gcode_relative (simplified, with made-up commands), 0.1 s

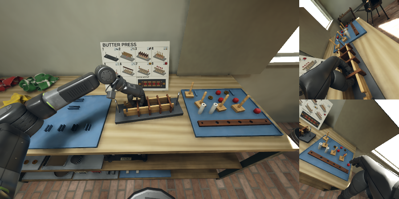R 370 -435 259, 0 0 -100, 100 0 0, 96, tips 15 -12 123, 21 106 124, 4 106 125, -13 107 122, -28 104 102. L 528 112 66, 0 -4 -100, -30 95 -3, 8, tips 15 -33 125, 24 -56 126, 7 -57 126, -10 -43 56, -22 -42 51. Base. Head 6 37. Camera 153 7 498, 69 8 -72, 10 -99 -2

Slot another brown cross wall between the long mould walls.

T2 G91 G1 X0.0 Y0.0 Z0.0 A0.0 B0.0 C0.0 S25.2
T2 M100 (thumb) 0.0 4.6 0.0
T2 M100 (index) -0.1 -7.6 -0.1
T2 M100 (middle) 0.1 -4.7 0.0
T2 M100 (ring) 0.0 0.0 1.0
T2 M100 (little) -0.5 -0.4 2.7
